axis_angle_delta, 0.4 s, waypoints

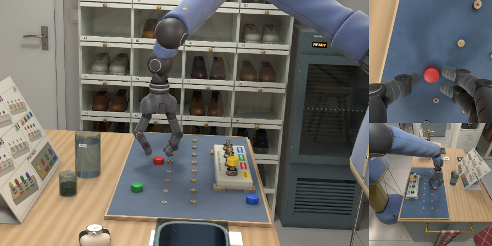R 744 -165 61, -1 0 -100, -95 -32 1, 37, tips 0 -30 177, 15 29 178, -15 29 178. Camera 563 1376 610, 6 -96 -29, -100 -8 4

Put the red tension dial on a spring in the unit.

position: 0.0 0.1 -2.5; rotation: -0.32 -0.95 0.03 0.2; thumb: 0.0 0.1 0.0; index: 0.0 0.0 0.0; middle: 0.0 0.1 0.0
